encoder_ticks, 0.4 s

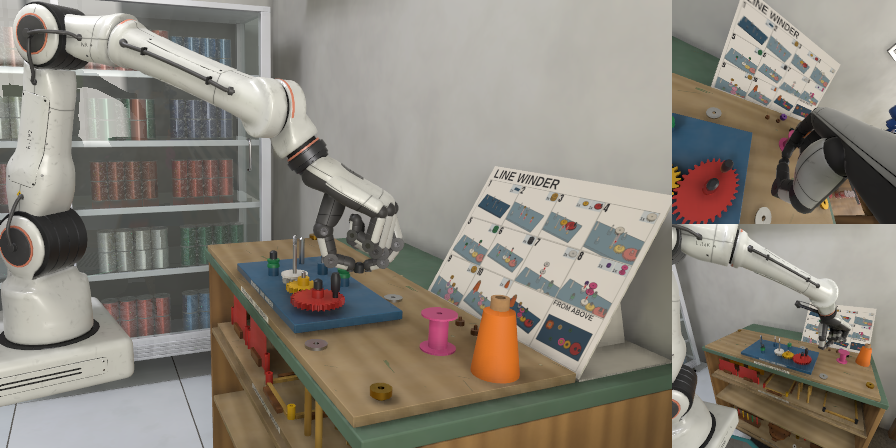R joints 53 3 107 9 40 -42, 456 -429 122, 0 -1 -100, 82 -57 1, 2, tips 25 51 154, 26 83 156, 9 64 89, -14 61 79, -31 60 72. Torso joints 290. Base. Camera -91 -1173 389, 55 81 -20, 83 -56 2
2655,2087,3267,2148,2508,1573,2,25,51,154,26,83,156,9,64,89,-14,61,79,-31,60,72,290,0,0,2048

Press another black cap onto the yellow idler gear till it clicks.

2552,1962,3406,2062,2476,1742,0,25,55,152,26,77,153,9,64,89,-14,61,79,-31,60,72,290,0,0,2048
